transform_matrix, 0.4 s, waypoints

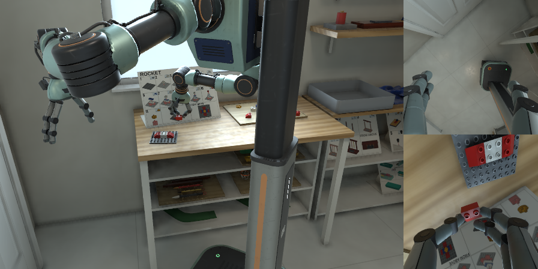R 468 -333 93, 25 -25 -94, 94 28 17, 19, tips 0 -19 145, 12 23 147, -12 12 145. L 368 396 335, 0 0 -100, 0 -100 0, 126, tips 0 75 145, 12 -74 147, -12 -74 147. Base. Camera -362 973 717, 43 -79 -43, -88 -47 -1
right matrix: -0.221 0.944 0.247 0.468 0.926 0.282 -0.251 -0.333 -0.307 0.173 -0.936 0.093; gripper: 0.019; thumb: 0.000 -0.019 0.145; index: 0.012 0.023 0.147; middle: -0.012 0.012 0.145
left matrix: 1.000 0.000 -0.002 0.368 0.000 -1.000 0.000 0.396 -0.002 0.000 -1.000 0.335; gripper: 0.126; thumb: 0.000 0.075 0.145; index: 0.012 -0.074 0.147; middle: -0.012 -0.074 0.147
base: 0.000 0.000 0.000

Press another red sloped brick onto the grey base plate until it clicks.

right matrix: -0.214 0.972 0.097 0.509 0.960 0.228 -0.165 -0.266 -0.183 0.058 -0.981 0.071; gripper: 0.004; thumb: 0.000 -0.011 0.142; index: 0.012 0.009 0.142; middle: -0.012 0.011 0.144
left matrix: 1.000 0.000 -0.001 0.368 0.000 -1.000 0.000 0.396 -0.001 0.000 -1.000 0.336
base: 0.000 0.001 0.000
